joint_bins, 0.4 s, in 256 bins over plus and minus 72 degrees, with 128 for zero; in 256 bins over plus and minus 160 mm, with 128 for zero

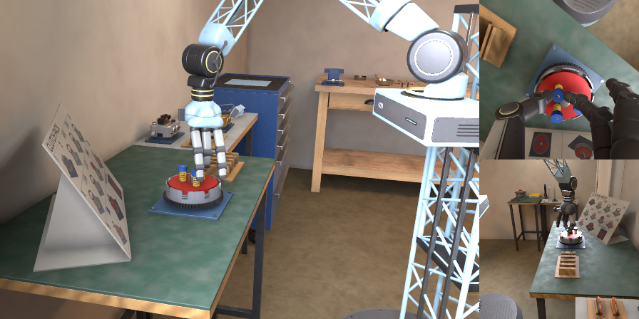R joints 35 51 46 110 125 -43 118, 679 -10 965, 0 0 -100, -26 96 0, 18, tips 0 -24 175, 30 94 177, 0 18 177, -30 95 176. Torso joints 630. Base. Camera 664 1191 1353, -7 -95 -30, -100 6 3

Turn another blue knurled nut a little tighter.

128 128 128 128 128 128 128 35 128 107 136 128 128 128 128 159 144 128 128 128 128 128 128 128
